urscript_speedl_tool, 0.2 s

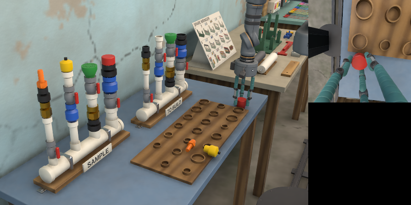R 413 707 1500, -2 100 -3, -94 -3 -34, 47. Base. Camera 1504, 0 43 90, 100 0 0

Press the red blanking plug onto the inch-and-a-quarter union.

speedl(in_tool([0.003, -0.001, -0.094, 0.00, 0.00, 0.00]), a=5)
rq_move(179)
set_base([0.000, 0.000, 0.00])
